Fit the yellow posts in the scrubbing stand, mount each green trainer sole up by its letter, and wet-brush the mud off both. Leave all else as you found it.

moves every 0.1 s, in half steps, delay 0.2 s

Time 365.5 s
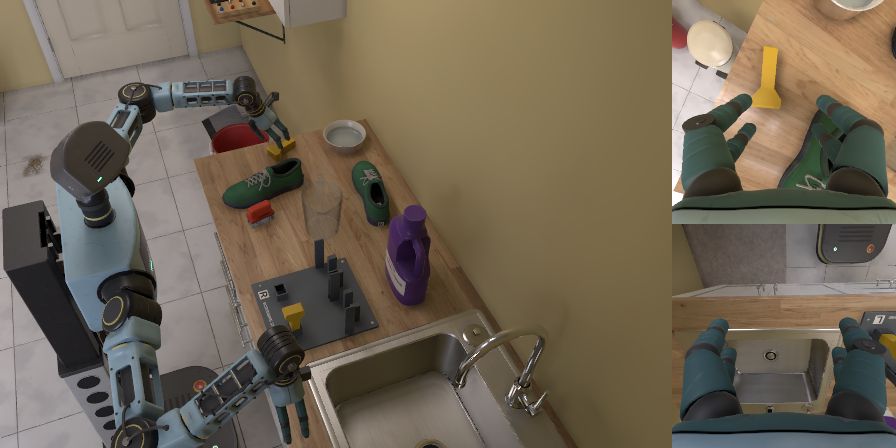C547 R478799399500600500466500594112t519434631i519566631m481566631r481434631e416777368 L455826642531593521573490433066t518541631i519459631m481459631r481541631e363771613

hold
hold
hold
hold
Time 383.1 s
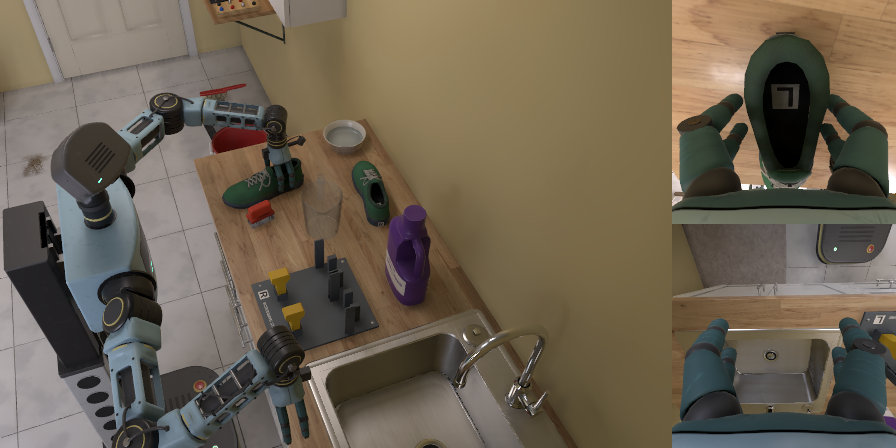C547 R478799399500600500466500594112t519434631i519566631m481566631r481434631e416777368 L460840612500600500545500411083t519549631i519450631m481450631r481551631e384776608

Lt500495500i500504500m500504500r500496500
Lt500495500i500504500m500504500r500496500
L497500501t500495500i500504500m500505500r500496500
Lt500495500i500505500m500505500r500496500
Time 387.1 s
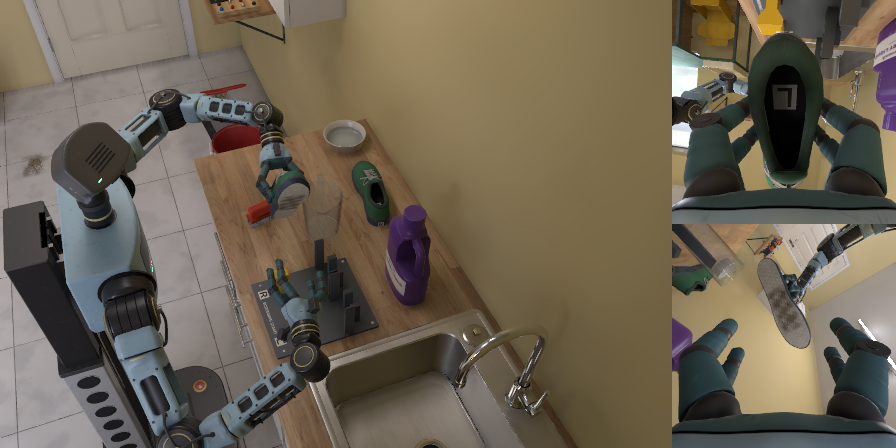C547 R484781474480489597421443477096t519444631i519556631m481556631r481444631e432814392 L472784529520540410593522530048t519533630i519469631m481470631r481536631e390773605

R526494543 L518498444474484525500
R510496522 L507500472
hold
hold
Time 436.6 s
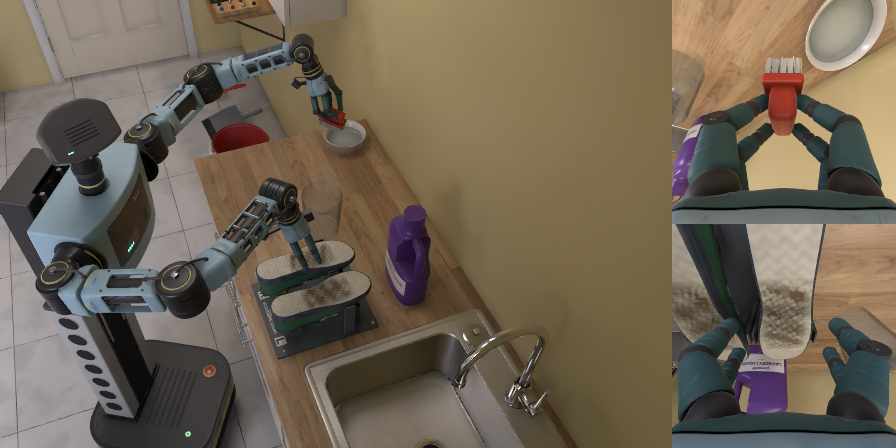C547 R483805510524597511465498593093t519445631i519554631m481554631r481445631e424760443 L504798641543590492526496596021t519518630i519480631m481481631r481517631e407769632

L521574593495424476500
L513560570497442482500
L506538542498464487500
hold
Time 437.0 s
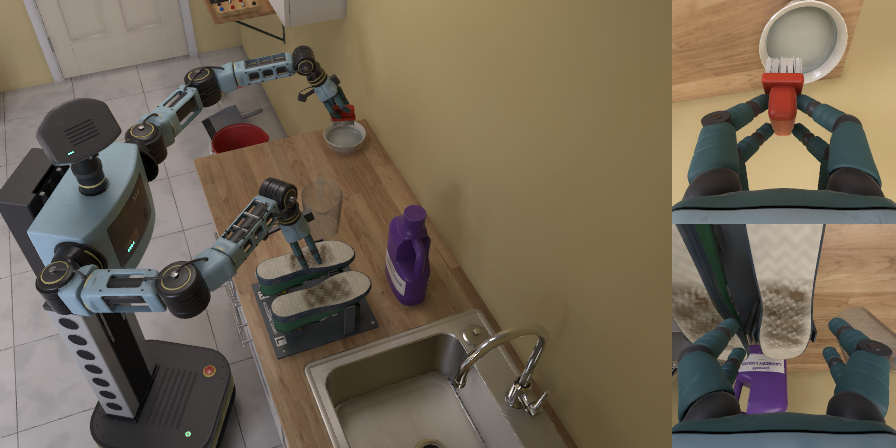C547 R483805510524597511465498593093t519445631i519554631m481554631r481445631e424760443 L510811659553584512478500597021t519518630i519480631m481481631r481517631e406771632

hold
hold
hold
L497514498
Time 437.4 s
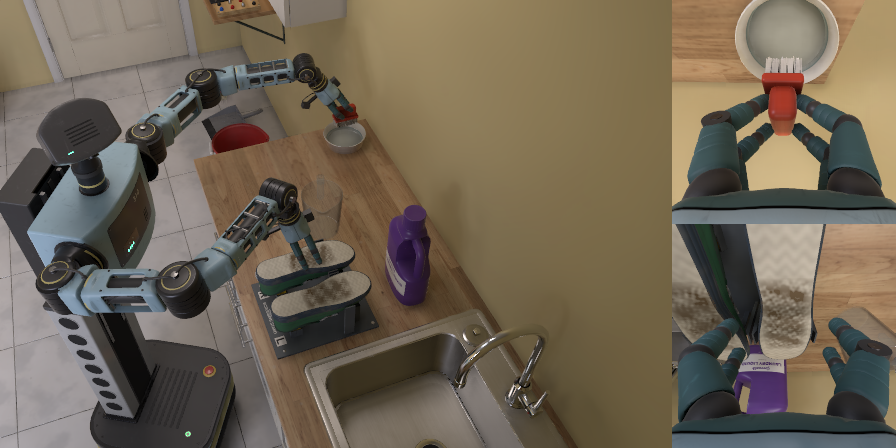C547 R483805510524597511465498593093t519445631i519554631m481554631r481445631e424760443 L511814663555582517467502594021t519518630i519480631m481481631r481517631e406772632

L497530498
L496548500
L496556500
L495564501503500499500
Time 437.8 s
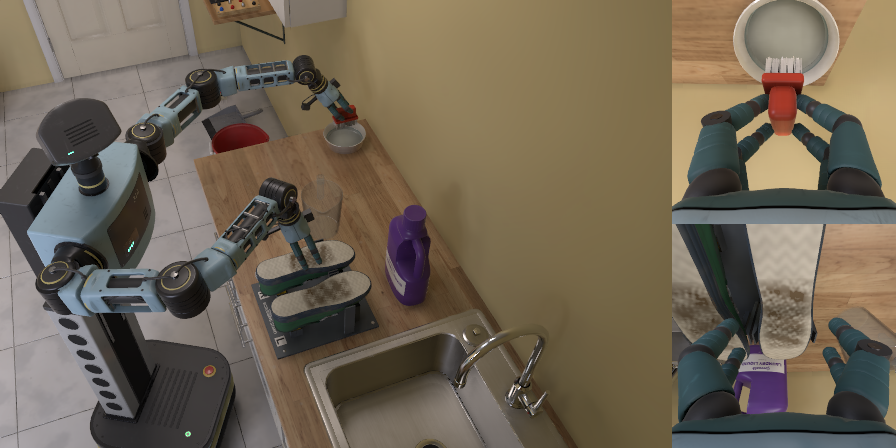C547 R483805510524597511465498593093t519445631i519554631m481554631r481445631e424760443 L511817663555582517467502594021t519518630i519480631m481481631r481517631e406773632

L493564500
L494560499
L496550500
L496532500
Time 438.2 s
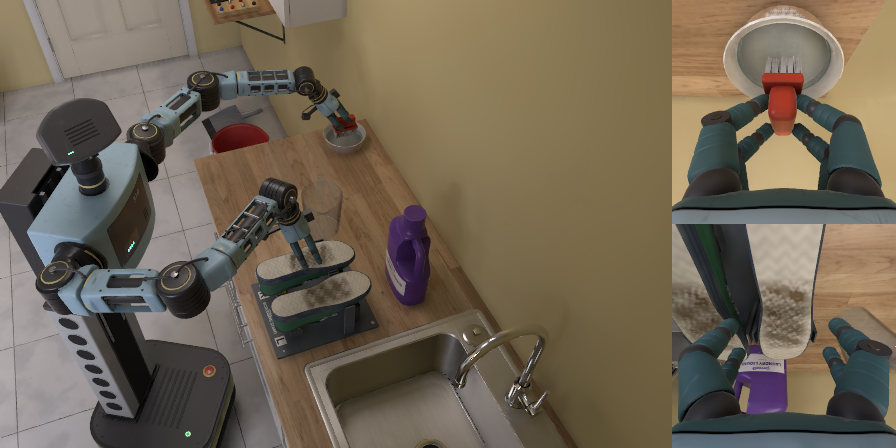C547 R483805510524597511465498593093t519445631i519554631m481554631r481445631e424760443 L510828664555582518467501594021t519518630i519480631m481481631r481517631e406775632

hold
hold
hold
hold
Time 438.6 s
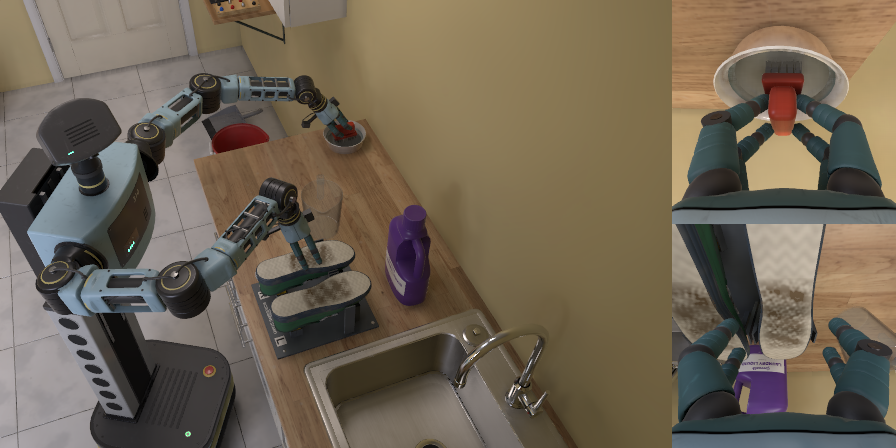C547 R483805510524597511465498593093t519445631i519554631m481554631r481445631e424760443 L510834664555582518467501594021t519518630i519480631m481481631r481517631e407776631

R494494490 L497476498
R493490480 L498450496
R488480465 L496420495
R484472452e488482461 L494402487500502500500
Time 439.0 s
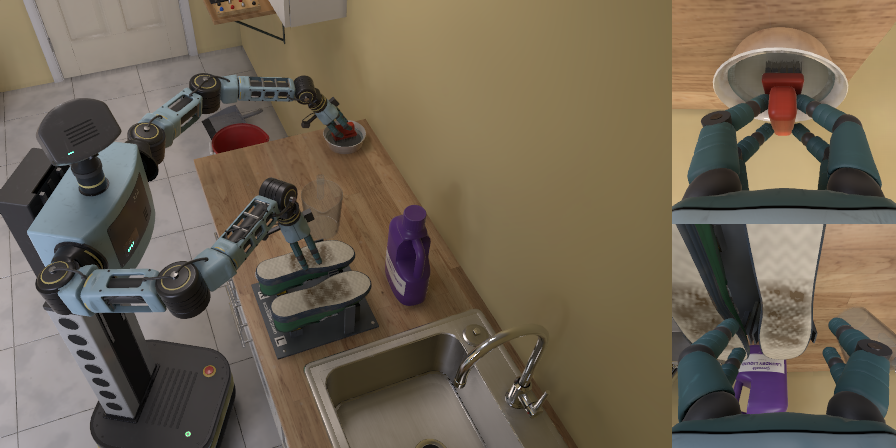C547 R483805509524597511465498593093t519445631i519554631m481554631r481445631e424760442 L510832664555582518467501594021t519518630i519480631m481481631r481517631e407775632

R479464435e485484450 L488396465500508500500
R476462424e479484440 L481400436500518500500m500538477r500464478
R474460416e475488435 L471414402500528500500
R475462412e470488432 L463426375500536500500
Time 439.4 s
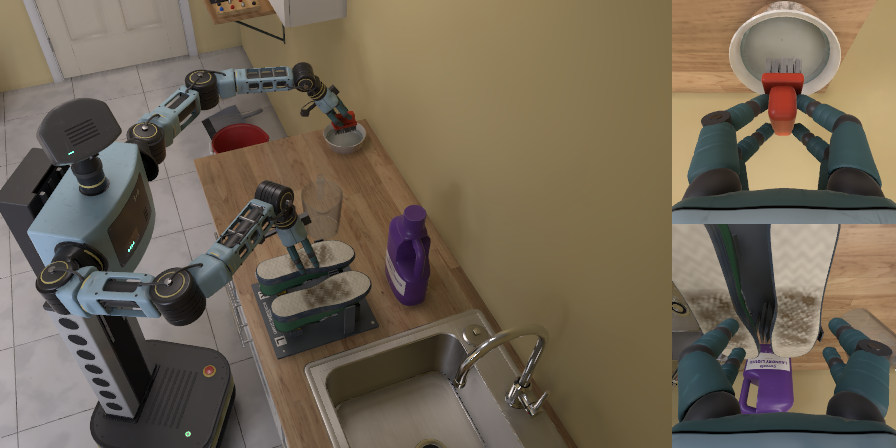C547 R481800501524596511464498593093t519445631i519554631m481554631r481445631e421757433 L509817661555582517469501595021t519518630i519480631m481481631r481517631e403772633

R474466409 L459438359500540500500
R472472408 L456442351500544500500
R471480405 L457446346499544502500
R472490403 L458448344497546501500
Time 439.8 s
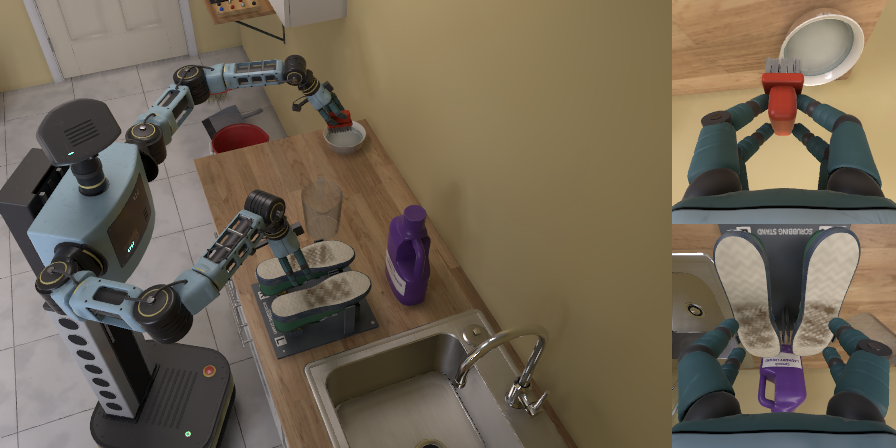C547 R478795489524596511464498593093t519445631i519554631m481554631r481445631e417756424 L505806644557581508485501599021t519518630i519480631m481481631r481517631e397771636

R472504403 L456452343497546501500
R471512405 L456456343497546501500
R472522408e448516438 L454460342499546502500
R472530408 L455464341499548502500
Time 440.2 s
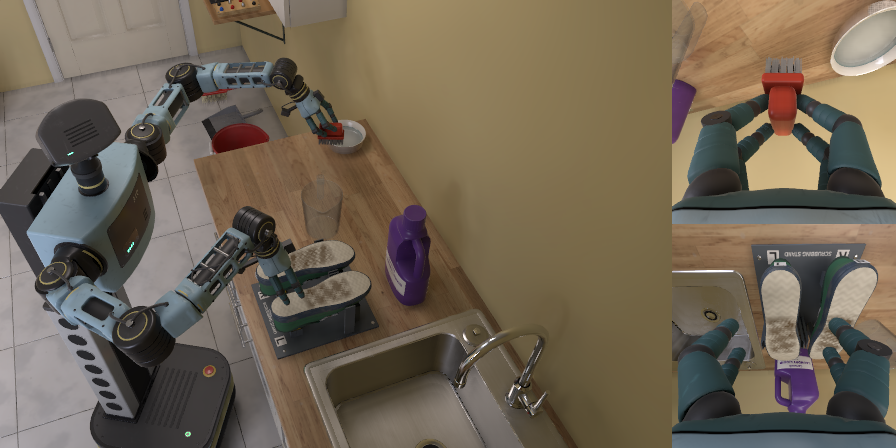C547 R473793471524596511464498593093t519445631i519554631m481554631r481445631e408758409 L497797616557582492513501599021t519518630i519480631m481481631r481517631e393770637

R473536411 L454468338500548500500
R475538414 L454474338500548500500
R477536423 L454478338497548501500
R480532434e469516478 L454484338497548501500e558488480
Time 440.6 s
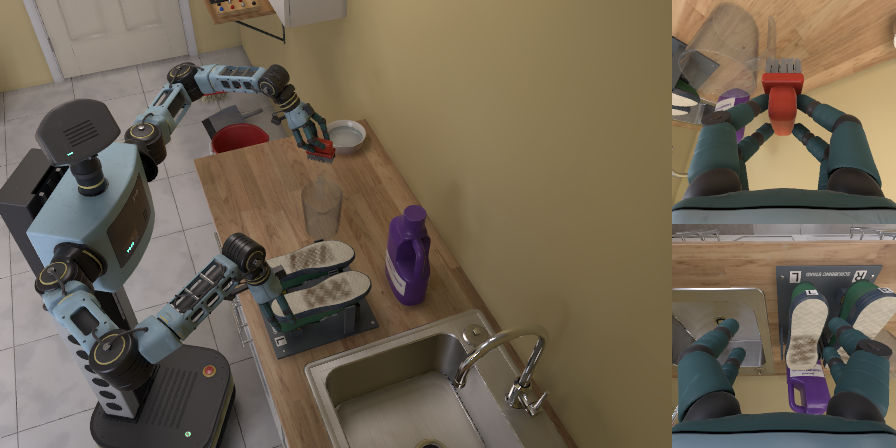C547 R469797458524596511464498593093t519445631i519554631m481554631r481445631e400760401 L491792593554582480535500594021t519518630i519480631m481481630r481517631e395770636

R483526449e467512477 L455488336497548501500e562482473
R486520464 L454492338499548502500e572482467
R490512478 L454498338499548502500
L454502338499548502500
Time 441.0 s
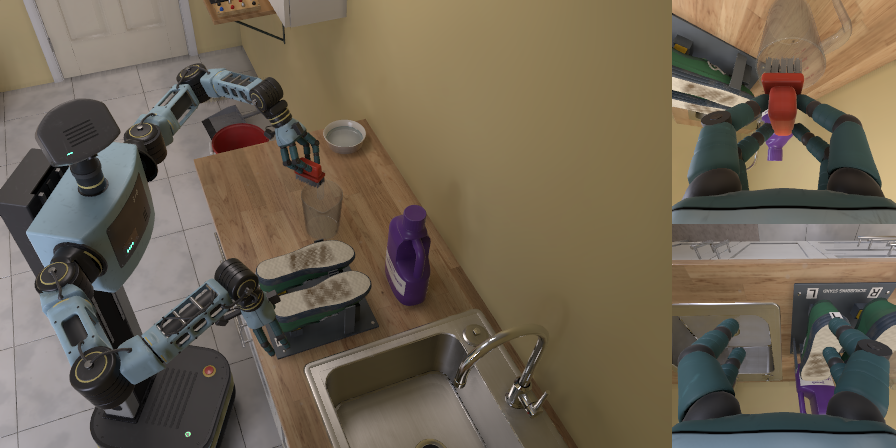C547 R466803446524597511464498593093t519445631i519554631m481554631r481445631e392764394 L483789563545582464561501579021t519518630i519480631m481481631r481517631e406767632

L455508336497548501500
L455510336497546501500
L454514338498546499500e589492422
L454518342498546499500e584492414
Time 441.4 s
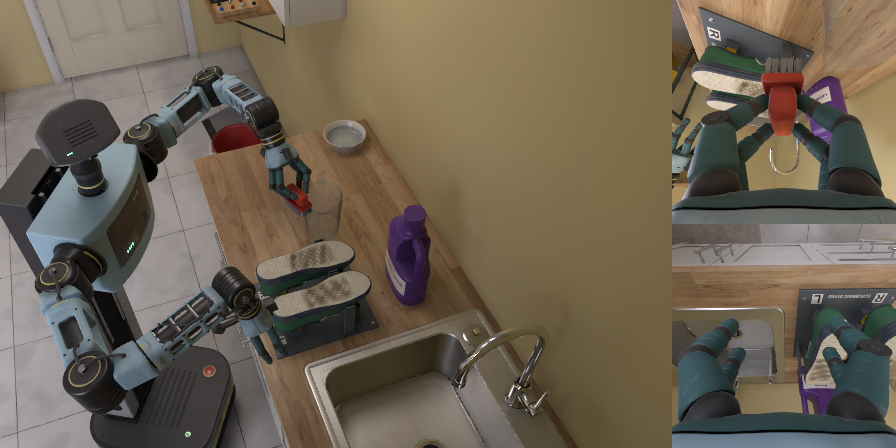C547 R465804444524597511465498593093t519445631i519554631m481554631r481445631e391764394 L476789536534582454580501560021t519518630i519480631m481481630r481517631e420766623

L460534364497540501500e568498421
L468552394499532502500e553514436
L479564435e532522461
L491566467498510499500e516524479
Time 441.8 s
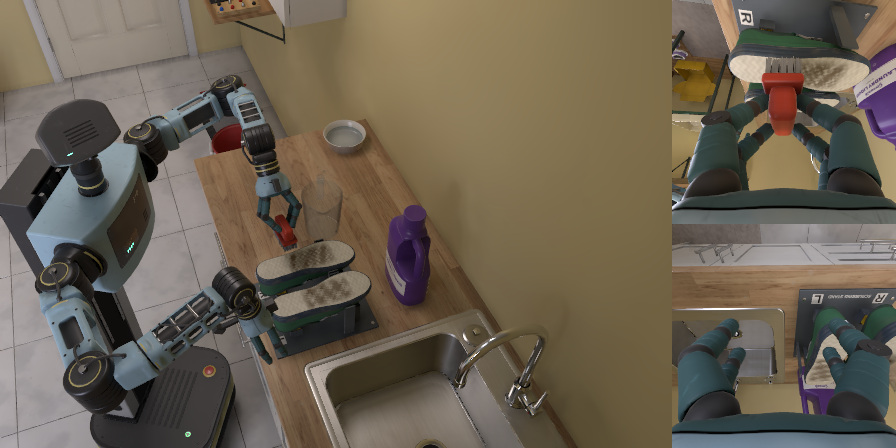C547 R465804444524597511465498593093t519445631i519554631m481554631r481445631e391765394 L469793512522582447592501540021t519518630i519480631m481481630r481517631e432765610

L522556499
L547540518
L546522520
L527512513
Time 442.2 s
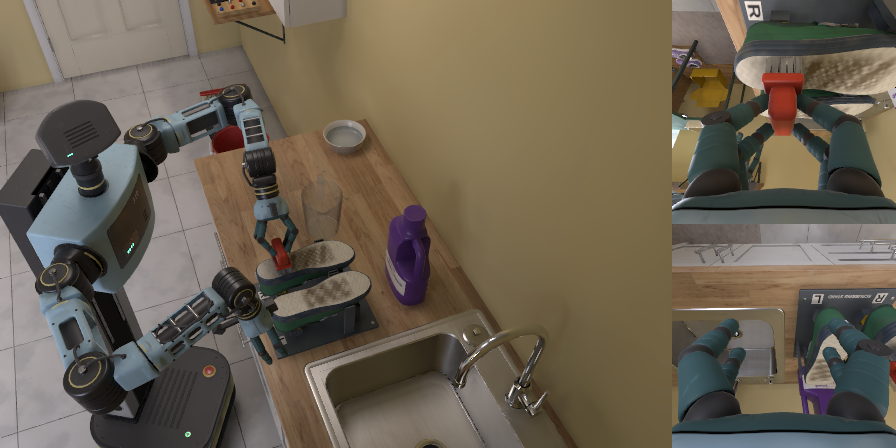C547 R465804444524597511465498593093t519445631i519554631m481554631r481445631e391765394 L470803506519582446594501534021t519518630i519480631m481481631r481517631e434769608

hold
hold
R502500501
hold
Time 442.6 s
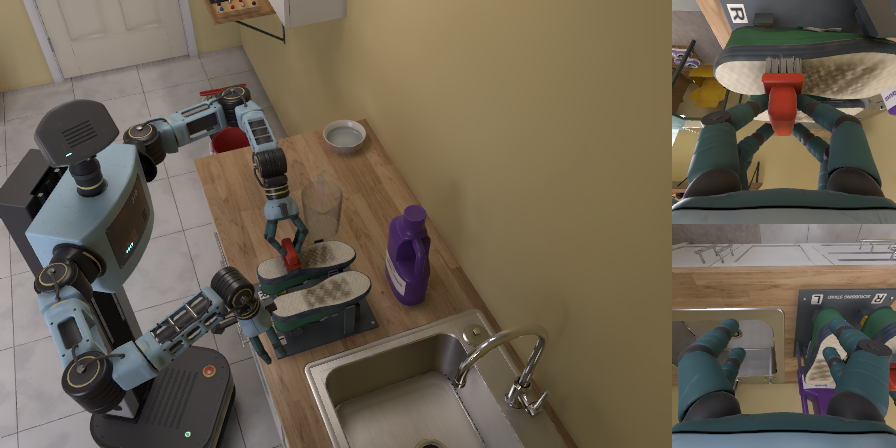C547 R465804444524597511465498593093t519445631i519554631m481554631r481445631e391765394 L474804508519582445594501534021t519517630i519480631m481481630r481517631e434770608

hold
hold
R501500503
R502500504
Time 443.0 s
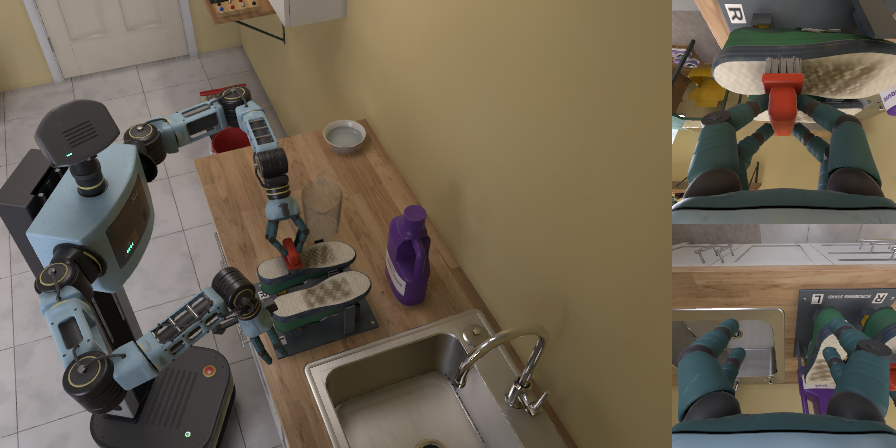C547 R465804444524597511465498593093t519445631i519554631m481554631r481445631e391765394 L474804509519582445594501534021t519518630i519480631m481481630r481517631e434770608

hold
hold
hold
L538508515
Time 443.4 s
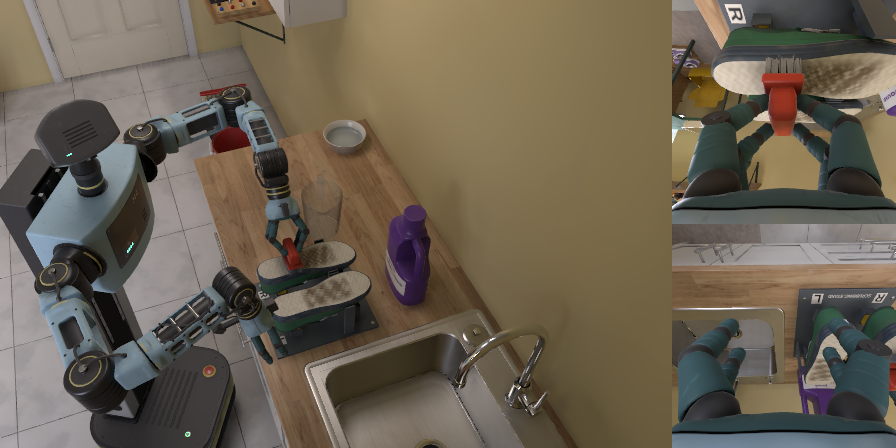C547 R466804444524597511464498593093t519445631i519554631m481554631r481445631e391765394 L475804509519582445594501534021t519518630i519480631m481481630r481517631e434770608

L580510530
L616510543500500500500
L628512550
L630510551
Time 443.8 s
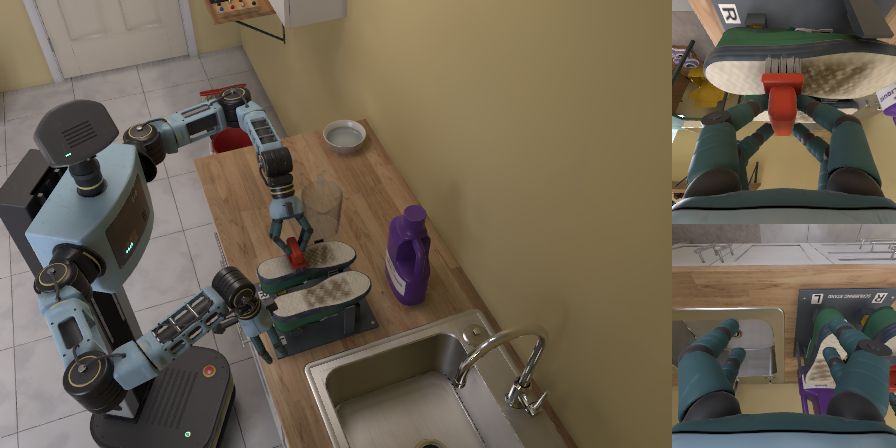C547 R465804444524596511465498593093t519445631i519554631m481554631r481445631e391765394 L479804510518582445594501534021t519517630i519480631m481481630r481517631e434770608

L617510549
L555506525
L484502496
L429492475
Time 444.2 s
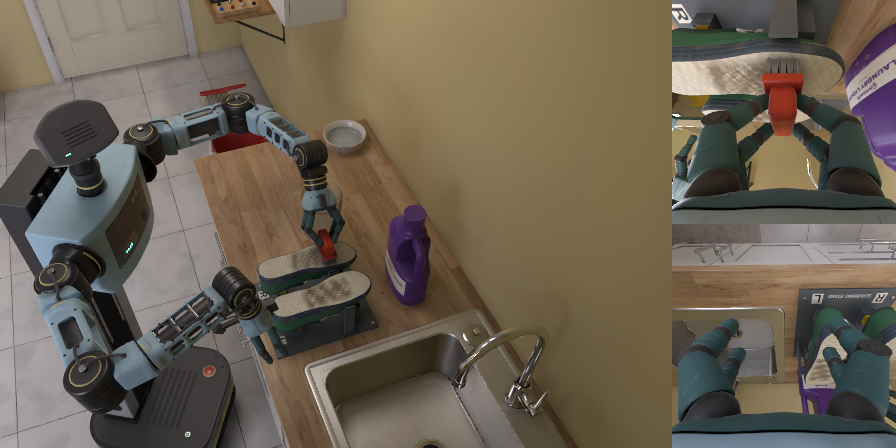C547 R466804444524597511465498593093t519445631i519554631m481554631r481445631e391765394 L501805518517581445594503533021t519517630i519480631m481481630r481517631e438772602

L399484463
L381480458
L375484454e488480516
L370496453
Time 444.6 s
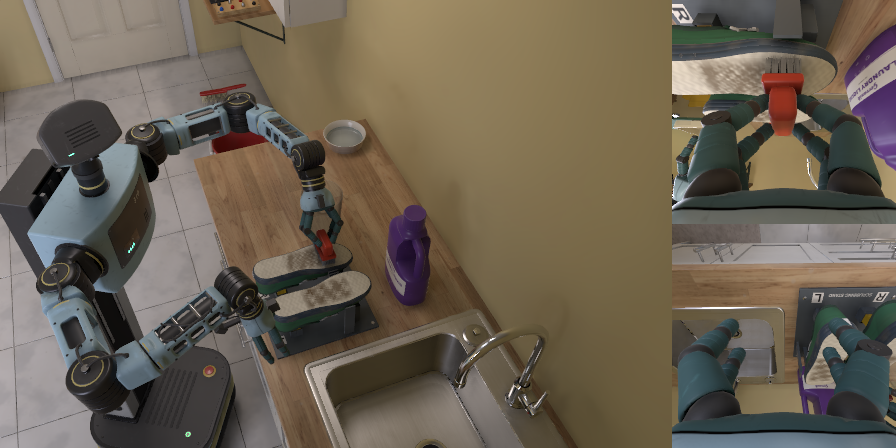C547 R466805444523597511464498593093t519445631i519554631m481554631r481445631e391765394 L491804515519582445594501534021t519518630i519480631m481481630r481517631e435771606

L380506457
L438514479
L507518504
L567516527
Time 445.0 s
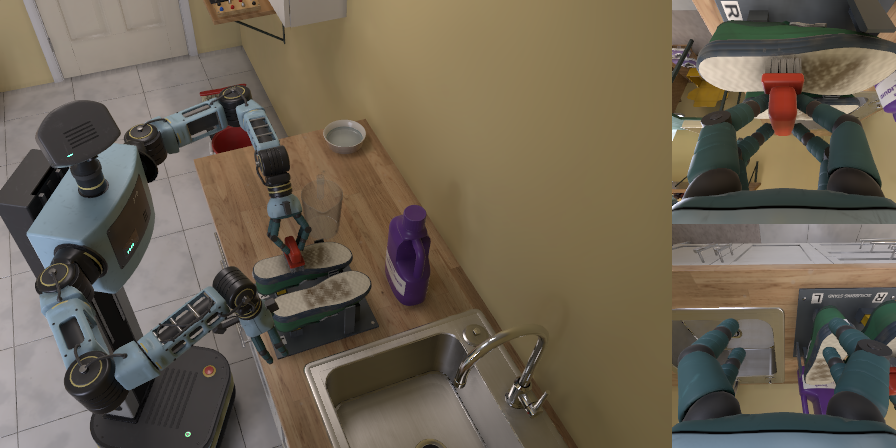C547 R466804444524597511464498593093t519445631i519554631m481554631r481445631e391765394 L472803507519582446594501534021t519517630i519480631m481481630r481517631e434769608

L605516542
L623512547t500475488i500539476m500538476r500464479
L628512550
L628510550
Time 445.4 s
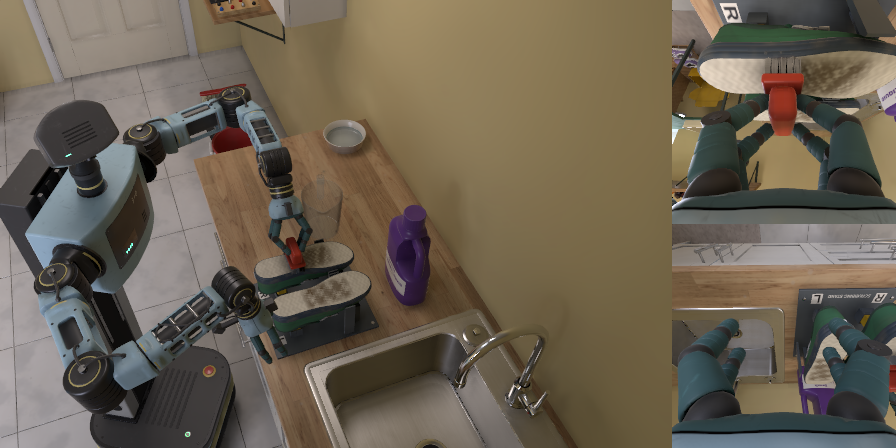C547 R465804444524597511465498593093t519445631i519554631m481554631r481445631e391765394 L481804511518582445594502533021t519517630i519480631m481481630r481517631e435771607

L616508548
L553504524
L484500496t500474486i500539477m500537478r500463476
L429490475
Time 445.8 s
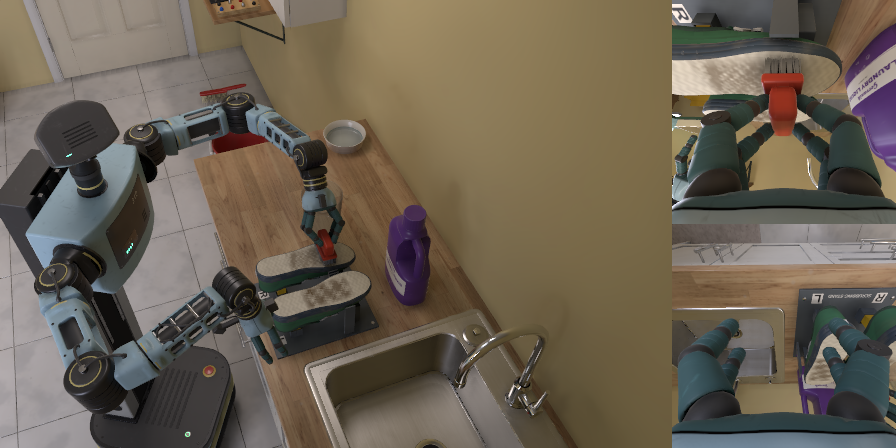C547 R465804444524597511465498593093t519445631i519554631m481554631r481445631e391765394 L501805518517582445594503533021t519517630i519480631m481482630r481517631e438772602

L401482464
L384478457e483480525
Re503496502 L375484454
L370496453e492484509
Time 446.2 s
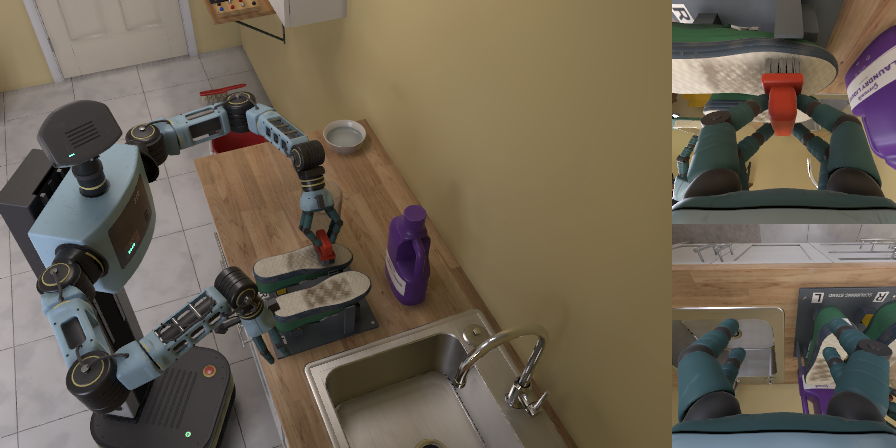C547 R466805444523597511464498593093t519445631i519554631m481554631r481445631e391765394 L491804515519582445594501534021t519517630i519480631m481481630r481517631e435770606

L381506458
L440516480
L509518505
L569516528
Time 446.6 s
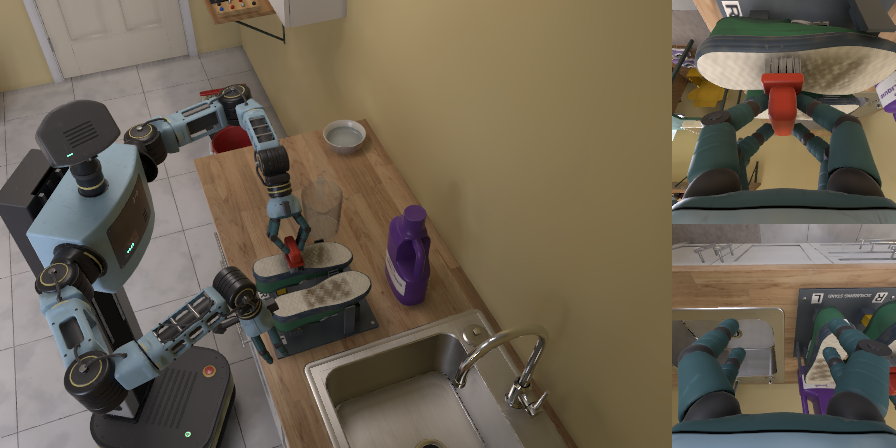C547 R466804444524597511465498593093t519445631i519554631m481554631r481445631e391765394 L471803507519582446594501534021t519517630i519480631m481481630r481517631e434768608

L603514541
L623512547
L630512551
L630510551
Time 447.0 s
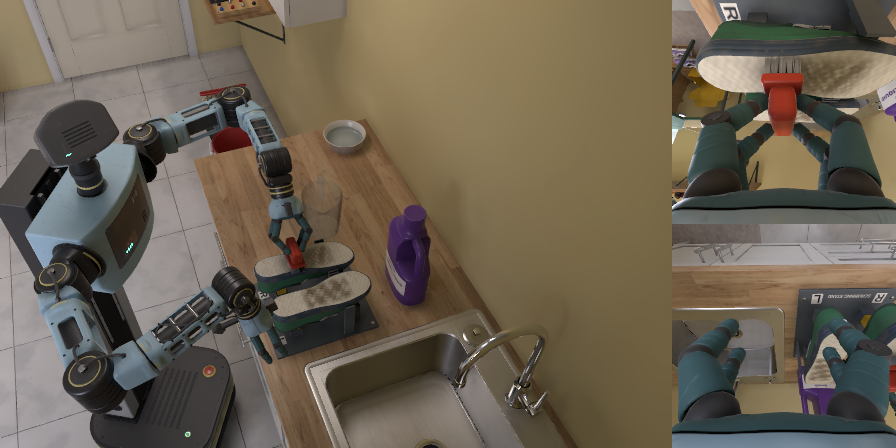C547 R465804444524597511465498593093t519445631i519554631m481554631r481445631e391765394 L481804511518582445594502533021t519517630i519480631m481481630r481517631e435770607

L617508549
L553504524
L484500496
L429490475
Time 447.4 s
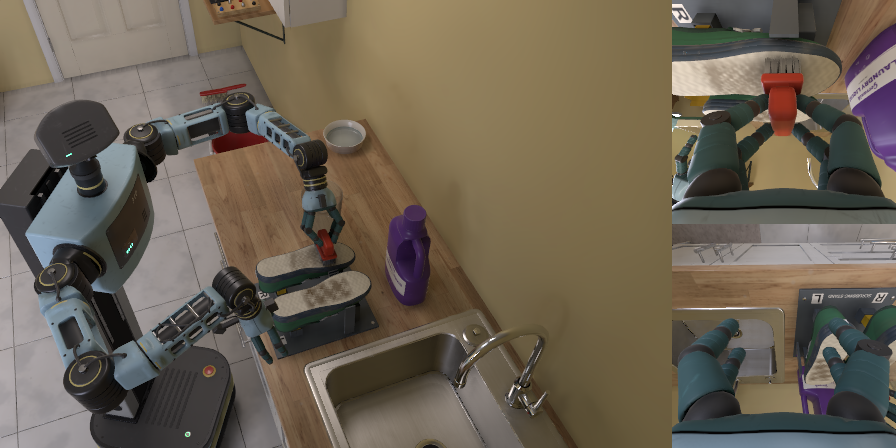C547 R466804444524597511465498593093t519445631i519554631m481554631r481445631e391765394 L501805518517582445594503533021t519517630i519480631m481481630r481516630e438772602

L401482464
L383478458
L376486455e487480518
L372496454e491482511
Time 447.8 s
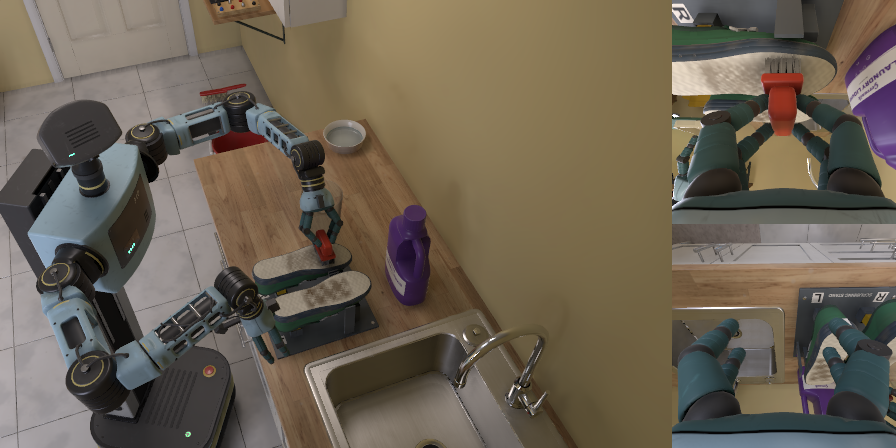C547 R466805444523597511464498593093t519445631i519554631m481554631r481445631e391765394 L491804515519582445594501534021t519517630i519480631m481481630r481517631e435770606

L382506456
L438514479
L509518505
L569516528
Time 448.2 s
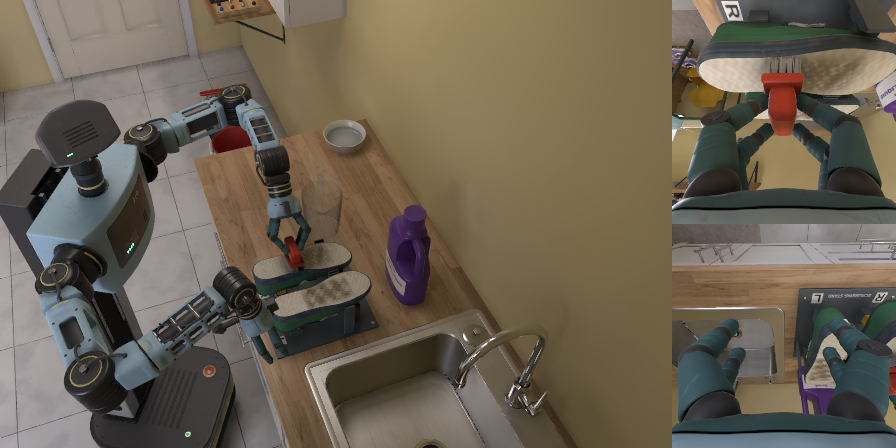C547 R466804444524597511465498593093t519445631i519554631m481554631r481445631e391765394 L472803507519582446594501534021t519517630i519480631m481481630r481517631e434768608

L603514541
L622512549
L630512551
L631510552
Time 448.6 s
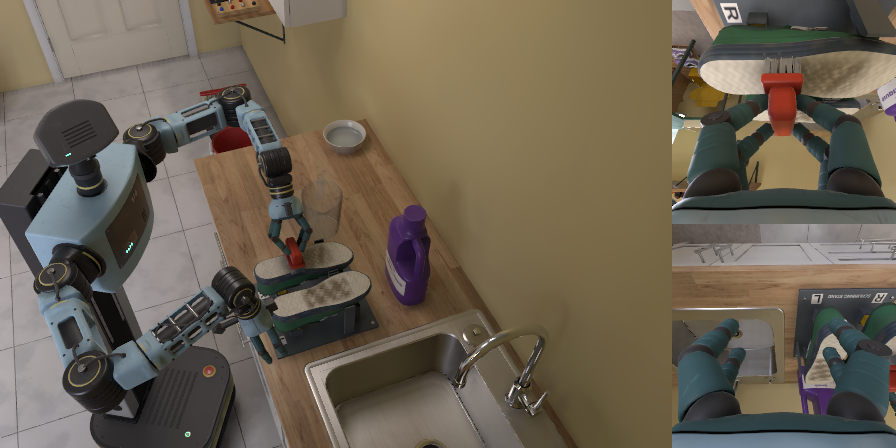C547 R465804444524597511465498593093t519445631i519554631m481554631r481445631e391765394 L481804511518582445594502533021t519517630i519480631m481481630r481516630e435770607

L624508550
L588508536t500475487r500464477
L550506522
hold
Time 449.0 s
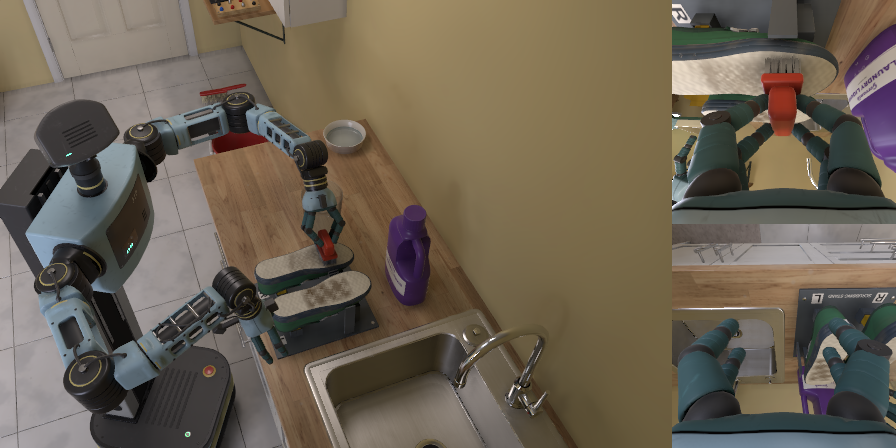C547 R466804444524597511465498593093t519445631i519554631m481554631r481445631e391765394 L502805518517582445594503533021t519517630i519480631m481481630r481516630e438772601

hold
L502504504
hold
L481496496
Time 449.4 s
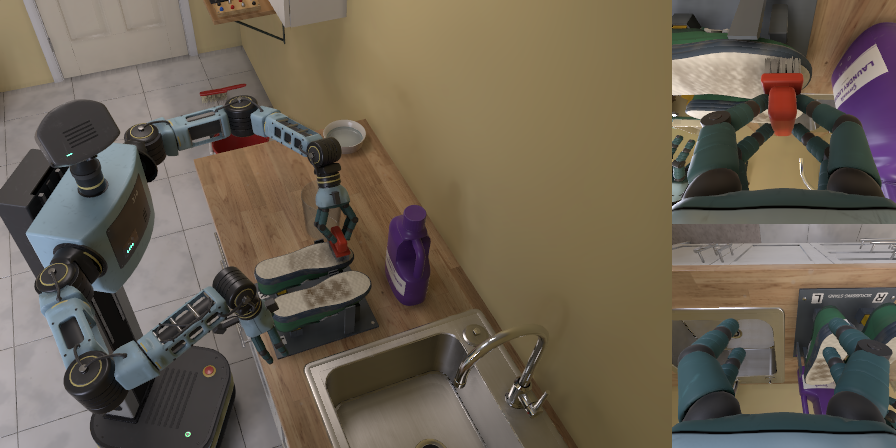C547 R466804444524597511465498593093t519445631i519554631m481554631r481445631e391765394 L505805520517582445594503533021t519517630i519480631m481481630r481517630e439772600

L445482483
L410476467
L389478460
L380486457
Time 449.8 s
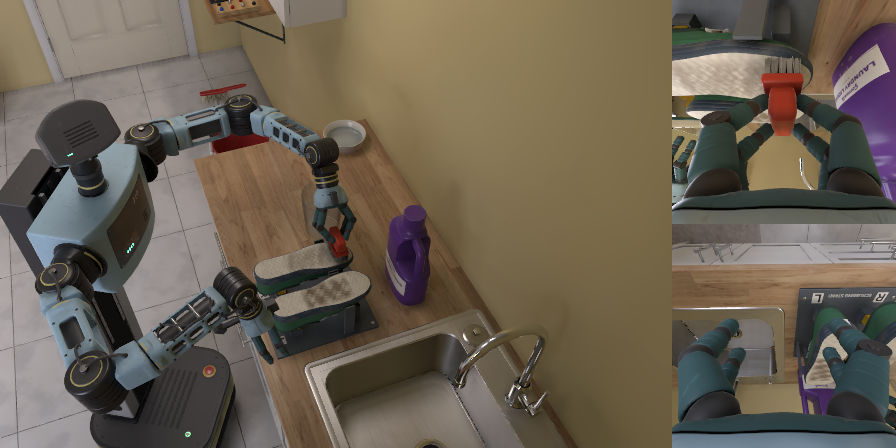C547 R466805444523597511464498593093t519445631i519554631m481554631r481445631e391765394 L501804518518582445594502534021t519517630i519480631m481481630r481517630e437771603

L380494457e486484520
L380500457e491484511
L381506458
L416512470
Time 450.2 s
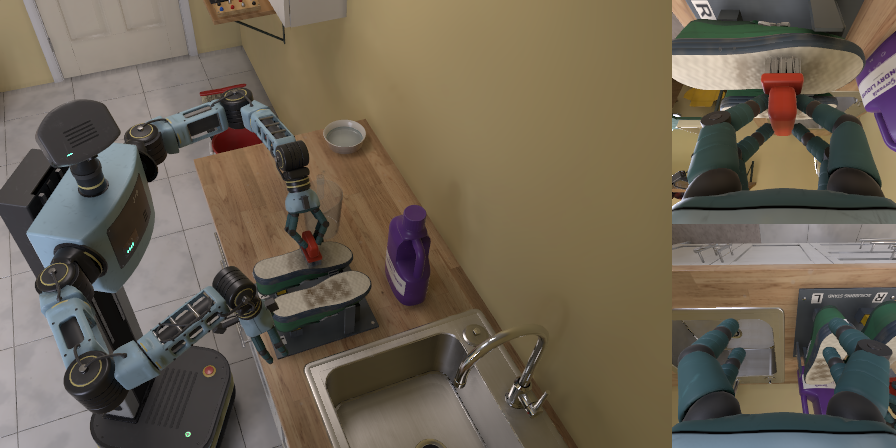C547 R466804444524597511465498593093t519445631i519554631m481554631r481445631e391765394 L482802511519582446594501534021t519517630i519480631m481481630r481517630e434768608

L480518495
L545518519
L590514536
L615514545
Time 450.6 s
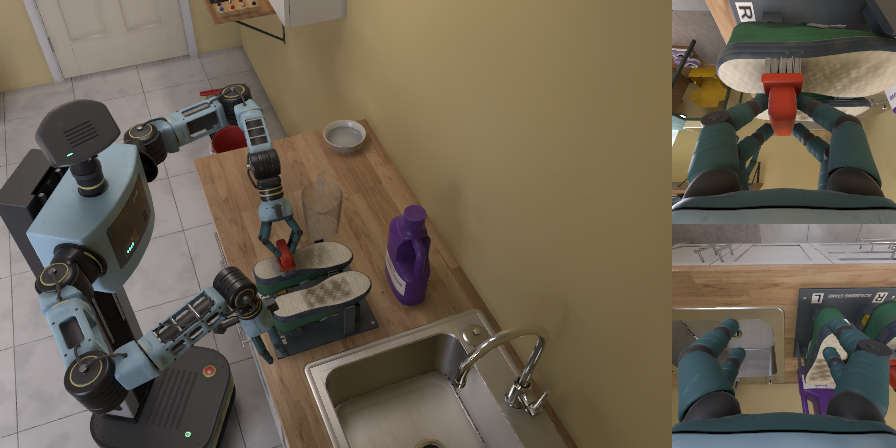C547 R465804444524597511464498593093t519445631i519554631m481554631r481445631e391764394 L471804507519582445594501534021t519517630i519480631m481481630r481516630e434769608

L628512550
L630510551
L630508551
L589506537
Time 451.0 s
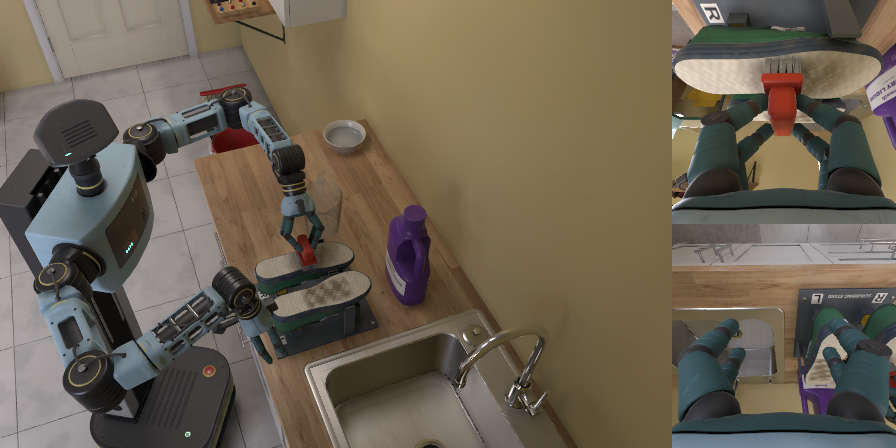C547 R465804444524597511465498593093t519445631i519554631m481554631r481445631e391764394 L486805513518582445594502533021t519517630i519480631m481481630r481516630e435770607

L521504512
L453496485
L414486469
L391480461
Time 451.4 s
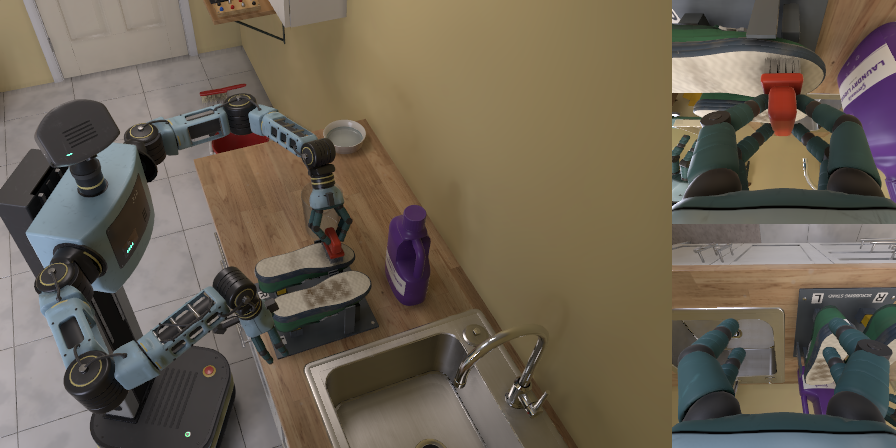C547 R466805444524597511465498593093t519445631i519554631m481554631r481445631e391764394 L501805518517582445594502533021t519517630i519480631m481481630r481517630e437771603

L379480458
L372490454e489484515
L371500452e493482508
L409510466e497494505
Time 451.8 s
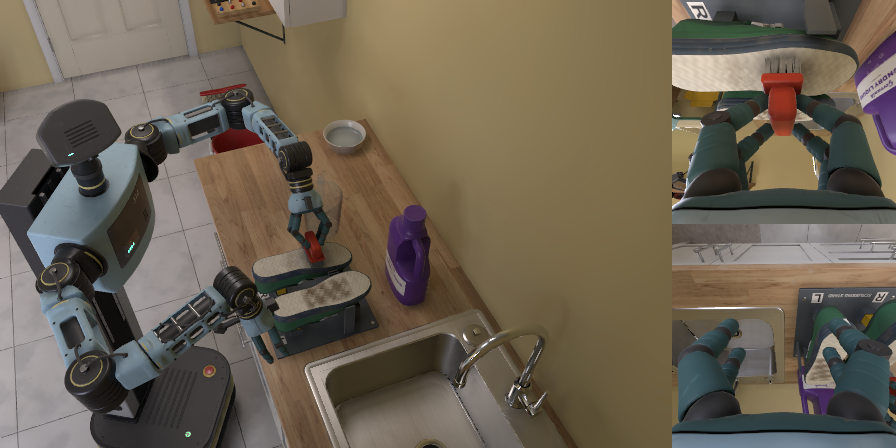C547 R466804444524597511465498593093t519445631i519554631m481554631r481445631e391764394 L483803512519582446594501534021t519517630i519480631m481481630r481517630e435769608

L474516492e500502500
L542518519
L589514537
L617514546
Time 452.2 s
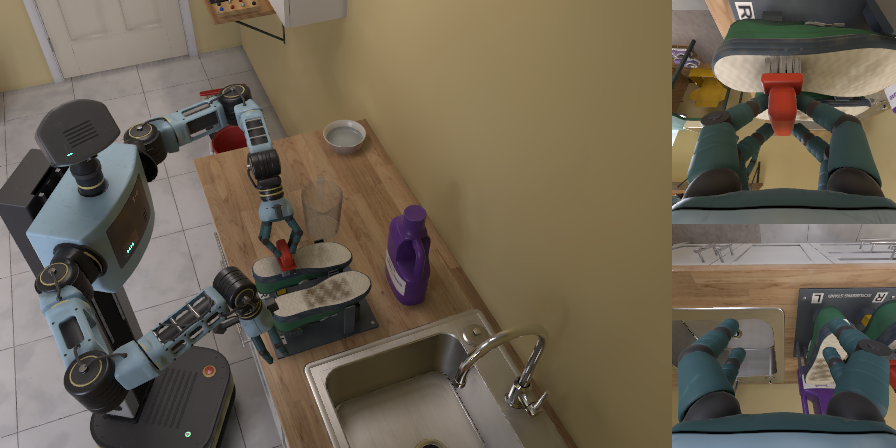C547 R466804444524597511465498593093t519445631i519554631m481554631r481445631e391764394 L471804507519582445594501534021t519517630i519480631m481481630r481517630e434768608

L628512550
L630510551
L630508551
L589506537
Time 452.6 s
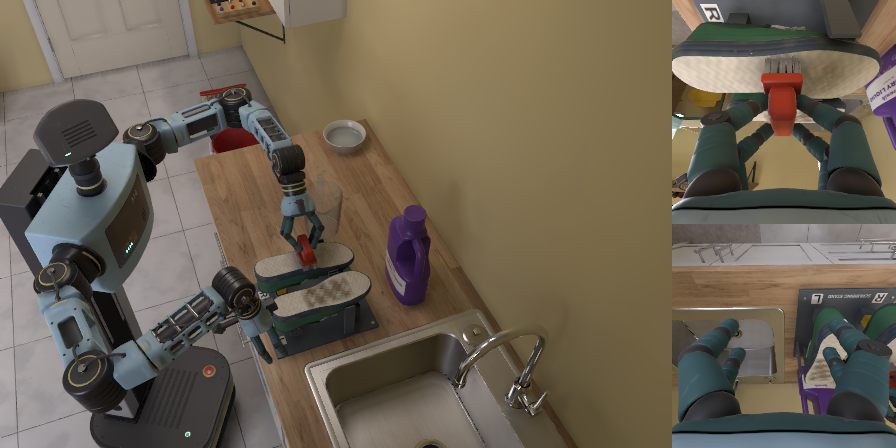C547 R465804444524597511465498593093t519445631i519554631m481554631r481445631e391764394 L489805514517582445594502533021t519517630i519480631m481481630r481516630e436770605

L519504511
L453494485
L414484469
L391480461
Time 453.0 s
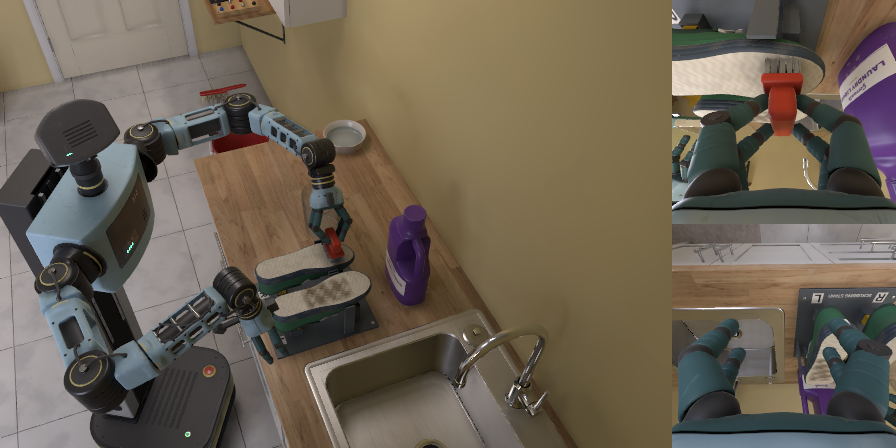C547 R466805444524597511465498593093t519445631i519554631m481554631r481445631e391764394 L501805518517582445594502533021t519517630i519480631m481481630r481517630e437771603

L380482457
L375490454
L371500452e494484506
L408510468
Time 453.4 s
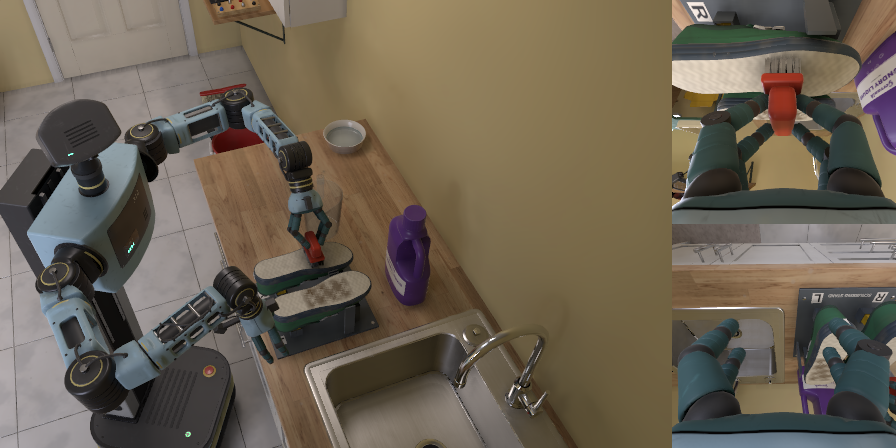C547 R466804444524597511465498593093t519445631i519554631m481554631r481445631e391764394 L483803512519582446594501534021t519517630i519480631m481481630r481517630e435769608

L473516494
L542516519
L589514535
L615514545
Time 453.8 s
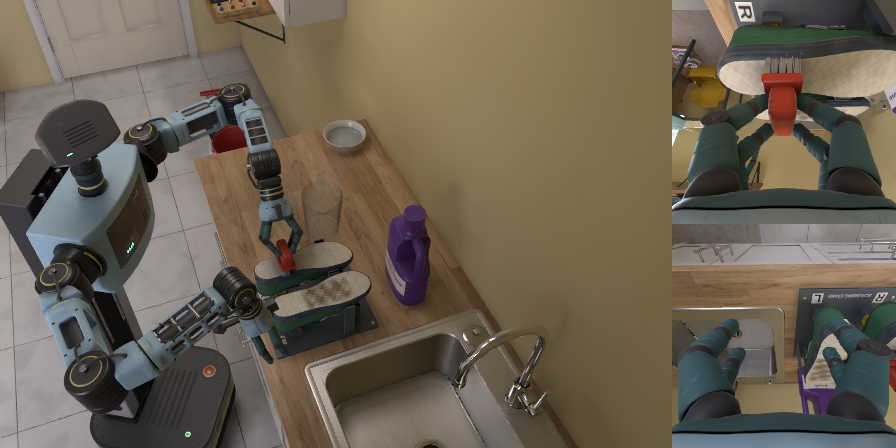C547 R466804444524597511465498593093t519445631i519554631m481554631r481445631e391764394 L471804507519582446594501534021t519517630i519480631m481481630r481517630e434768608

L628512550
L631512552
L631510552
L610510545
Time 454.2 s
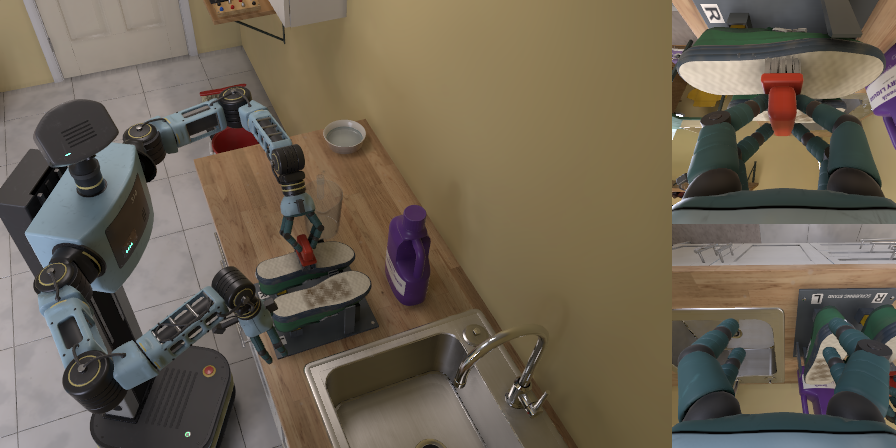C547 R465804444524597511465498593093t519445631i519554631m481554631r481445631e391765394 L489805514517582445594502533021t519517630i519480631m481481630r481516630e436770605

L570510531
L534508517
hold
hold
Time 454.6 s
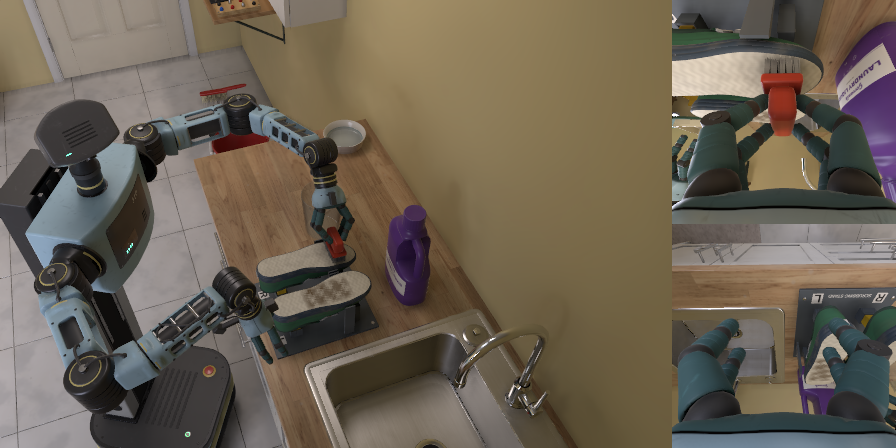C547 R466804444524597511465498593093t519445631i519554631m481554631r481445631e391765394 L504805519517581444594503533021t519517630i519479631m481481630r481517630e439771601

hold
hold
hold
R499492502 L503486502
